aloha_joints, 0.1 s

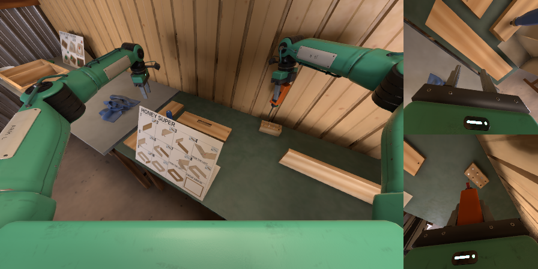R joints 103 36 -112 58 -76 98 -10, 715 -389 1062, -21 -13 -97, 50 -87 0, 42. L joints 88 26 -86 45 86 -92 -72, 800 306 1018, -1 1 -100, -100 2 1, 48. Torso joints 673. Base. Head 0 50. Camera 135 -1 1459, 64 0 -77, 0 -100 0
[1.540, 0.450, -1.494, 0.781, 1.502, -1.600, -1.257, 0.44, 1.797, 0.621, -1.948, 1.014, -1.334, 1.707, -0.177, 0.38, 0.673, 0.000, 0.000, 0.000, -0.001, 0.873]

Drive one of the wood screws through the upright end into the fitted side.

[1.540, 0.451, -1.494, 0.783, 1.502, -1.599, -1.256, 0.44, 1.798, 0.621, -1.948, 1.015, -1.334, 1.707, -0.176, 0.29, 0.673, 0.000, 0.000, 0.000, -0.002, 0.873]
